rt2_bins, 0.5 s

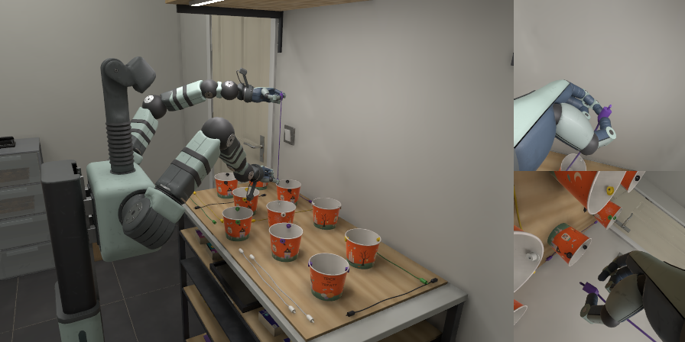R 626 95 182, 93 -19 -33, 17 98 -7, 13, tips 14 21 90, 14 58 91, 5 36 63, -8 34 56. L 633 87 495, 33 -93 -18, -94 -34 -1, 2, tips 15 -28 90, 16 -46 91, 5 -38 53, -9 -36 47. Base. Camera -99 -1065 677, 46 83 -32, 88 -47 2

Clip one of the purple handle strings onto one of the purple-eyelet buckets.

0 132 127 127 128 128 128 213 128 128 128 128 128 128 128 128 128 128 128 128 128 128 128 128 128 128 255 128 128 128 128 128 128 128 128 128 128 128 128 128 128 128
